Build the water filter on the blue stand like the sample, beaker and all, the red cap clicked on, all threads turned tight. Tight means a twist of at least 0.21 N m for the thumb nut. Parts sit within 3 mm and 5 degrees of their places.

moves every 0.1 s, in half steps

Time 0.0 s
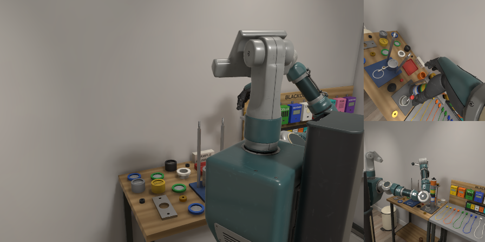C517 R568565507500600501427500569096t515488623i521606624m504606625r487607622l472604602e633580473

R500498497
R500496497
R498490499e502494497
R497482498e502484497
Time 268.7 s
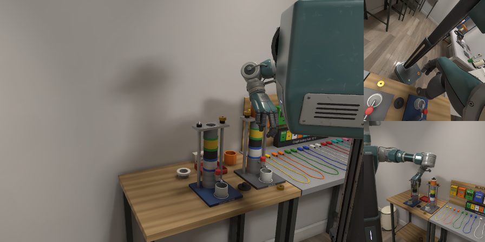C517 R574581486498600502529503404046t515516624i524578626m506577625r490540566l479539560e634507478

R530538491500440500500e484490518
R525540494501440498500e479490524
R521540499501438498500
R520542500500438500500e475492529
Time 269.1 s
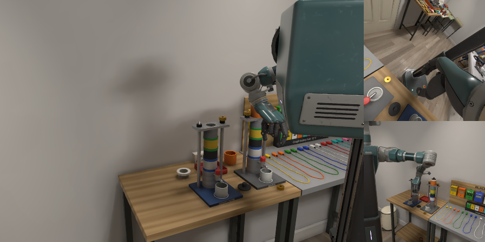C517 R580589485497600502567503425046t515516624i524578626m506577625r490540566l479539560e631504482

R518542504500438500500e475496526
R518546506500440500500e475498526
R518548506501438498500e469496529
R518550509501440498500e459482536
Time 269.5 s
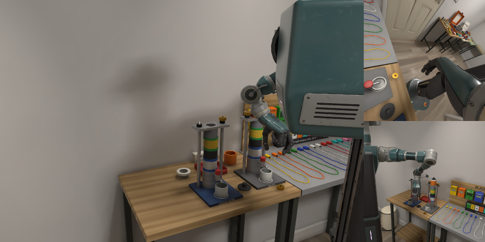C517 R584599486497600501592503460046t515516624i524578626m506577625r490540566l479539560e625503487

R519552512500438500500e437470547
R520556516500438500500e421464555
R522562517500438500500e411478555
R524570521500440500500e406498551
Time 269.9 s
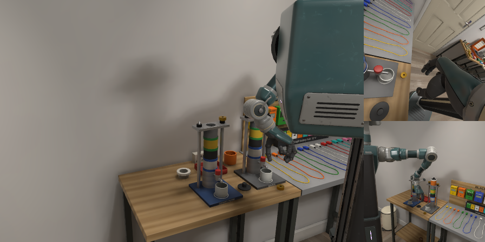C517 R588610489497600500600503503046t515516624i524578626m506577625r490540566l479539560e611497498

R526576525500440500500e403516546
R529582531501442498500e409538538
R529582531501446498500e424552529
R525572527500456500500
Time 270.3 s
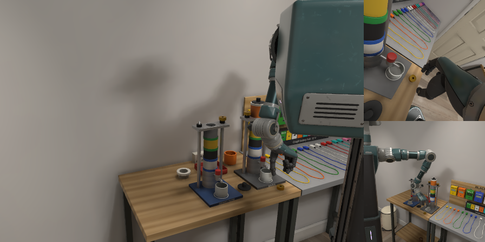C517 R593627495497600499591503542046t515516624i524578626m506577625r490540566l479539560e592504506

R521556519500468500500
R513542510502484501500
R506534502
R500520500e491520498
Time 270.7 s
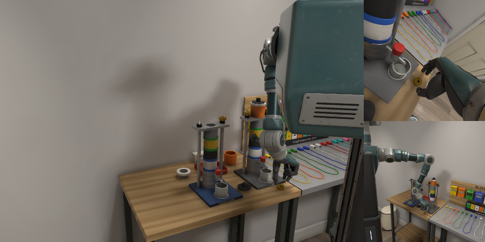C517 R596637498496600499584504555046t515516624i524578626m506577625r490540566l479539560e585513507

R498506499501500498500e501510498
hold
hold
hold
hold
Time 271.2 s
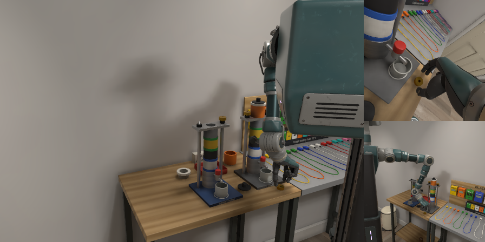C517 R596638498497600500584503555046t515516624i524578626m506577625r490540566l479539560e585514507

hold
R501498498
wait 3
R501512498
R501526498
R500532497
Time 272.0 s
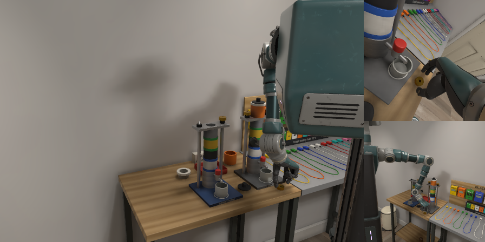C517 R597640498497600499584503555046t515516624i524578626m506577625r490540566l479539560e584516507

R498526499
R500514497
hold
R500500497499498502500
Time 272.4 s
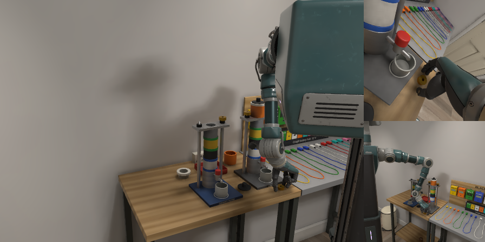C517 R597644498497600500584503555046t515516624i524578626m506577625r490540566l479539560e582519506

hold
R501500498500500500500
Rt500505500i500494500m500495500
hold
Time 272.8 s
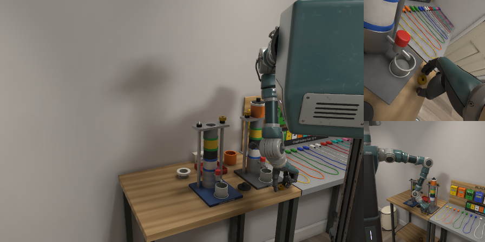C517 R597644498497600499584503555044t515517624i524577626m506576625r490540566l479539560e582519506

Ri500494500m500495500
Rt500504500i500493500m500495500
R498498499t500504500i500493500m500495500
Ri500493500m500495500
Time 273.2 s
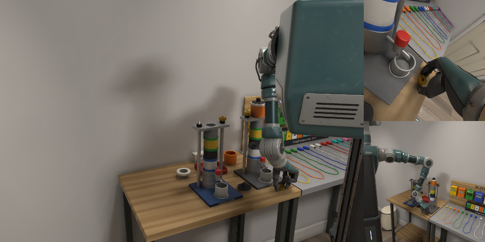C517 R597644498497600499584503555031t515523624i524568626m506569625r490540566l479539560e582519506

Rt500504500i500493499m500495500
Rt500504500i500493499m500495500
Rt500499500i500498500m500495500
Rm500495500
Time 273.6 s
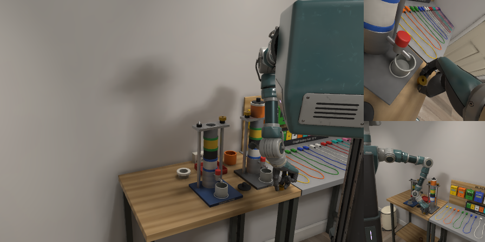C517 R597644498497600499584503555024t514524625i524563626m506563626r490540566l479539560e582519506

Rm500494500
Rt501507499i499496499m500498499
Rt501517496i499492497m500495497r500500498l500501498
Rt501520495i499491497r500500497l501500497
